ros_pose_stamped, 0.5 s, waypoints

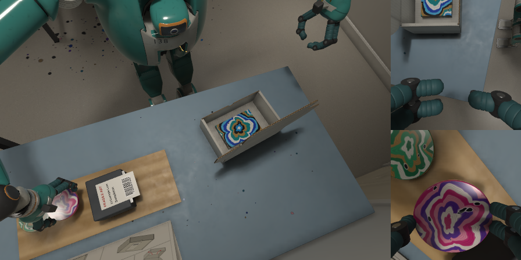R 475 -511 76, -2 -1 -100, -71 71 1, 82, tips 0 -54 145, 12 45 147, -12 45 146. L 378 351 235, 14 -24 -96, -99 -2 -14, 24, tips 0 21 130, 12 -20 131, -12 -20 130. Base. Camera 644 -191 742, -29 19 -94, 44 90 4
right_pose: {position: {x: 0.4749, y: -0.5109, z: 0.0764}, orientation: {x: 0.382, y: -0.924, z: 0.000, w: 0.011}}
right_gripper: {position: 0.0818}
right_thumb: {thumb_x: 0.0000, thumb_y: -0.0536, thumb_z: 0.1454}
right_index: {index_x: 0.0115, index_y: 0.0452, index_z: 0.1468}
right_middle: {middle_x: -0.0115, middle_y: 0.0453, middle_z: 0.1464}
left_pose: {position: {x: 0.3781, y: 0.3512, z: 0.2346}, orientation: {x: 0.701, y: -0.699, z: 0.137, w: 0.035}}
left_gripper: {position: 0.0242}
left_thumb: {thumb_x: 0.0000, thumb_y: 0.0211, thumb_z: 0.1296}
left_index: {index_x: 0.0115, index_y: -0.0201, index_z: 0.1306}
left_middle: {middle_x: -0.0115, middle_y: -0.0203, middle_z: 0.1304}
base: {forward: 0.0000, left: 0.0000, turn_left: 0.000}

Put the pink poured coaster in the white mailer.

right_pose: {position: {x: 0.4754, y: -0.5105, z: 0.1159}, orientation: {x: 0.381, y: -0.924, z: 0.000, w: 0.012}}
right_gripper: {position: 0.0671}
right_thumb: {thumb_x: 0.0000, thumb_y: -0.0388, thumb_z: 0.1450}
right_index: {index_x: 0.0115, index_y: 0.0334, index_z: 0.1459}
right_middle: {middle_x: -0.0115, middle_y: 0.0323, middle_z: 0.1455}
left_pose: {position: {x: 0.3782, y: 0.3512, z: 0.2342}, orientation: {x: 0.701, y: -0.699, z: 0.137, w: 0.035}}
left_thumb: {thumb_x: 0.0000, thumb_y: 0.0210, thumb_z: 0.1296}
left_index: {index_x: 0.0115, index_y: -0.0202, index_z: 0.1305}
left_middle: {middle_x: -0.0115, middle_y: -0.0203, middle_z: 0.1310}
